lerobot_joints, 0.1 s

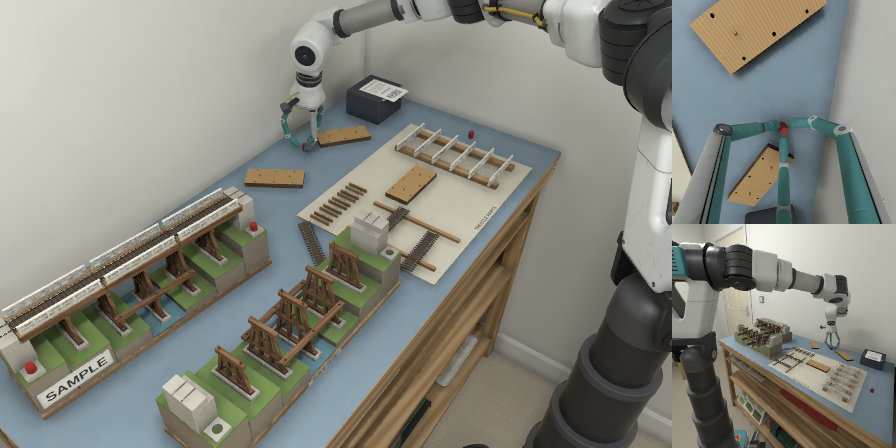R joints 68 74 -97 49 -86 57 -131, 466 -750 20, 7 -20 -98, 30 -93 21, 22, tips 0 -14 200, 16 9 200, -17 9 201. Torso joints 484. Base. Camera 500 480 817, -7 -75 -66, -100 9 0
{"j1.pos": 68.4, "j2.pos": 74.4, "j3.pos": -96.7, "j4.pos": 49.1, "j5.pos": -85.8, "j6.pos": 56.7, "j7.pos": -131.1, "grip.pos": 13, "thumb_x.pos": 0.0, "thumb_y.pos": -14.0, "thumb_z.pos": 199.5, "index_x.pos": 16.1, "index_y.pos": 9.4, "index_z.pos": 200.5, "middle_x.pos": -16.9, "middle_y.pos": 9.5, "middle_z.pos": 200.5, "t1.pos": 484.3, "forward.pos": 0.0, "left.pos": 0.0, "turn_left.pos": 0.0}

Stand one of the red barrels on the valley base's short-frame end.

{"j1.pos": 68.5, "j2.pos": 74.4, "j3.pos": -96.7, "j4.pos": 49.1, "j5.pos": -85.8, "j6.pos": 56.7, "j7.pos": -131.1, "grip.pos": 8, "thumb_x.pos": 0.0, "thumb_y.pos": -11.0, "thumb_z.pos": 199.5, "index_x.pos": 11.1, "index_y.pos": 6.4, "index_z.pos": 200.5, "middle_x.pos": -10.9, "middle_y.pos": 6.5, "middle_z.pos": 200.5, "t1.pos": 484.3, "forward.pos": 0.0, "left.pos": -0.2, "turn_left.pos": 0.0}
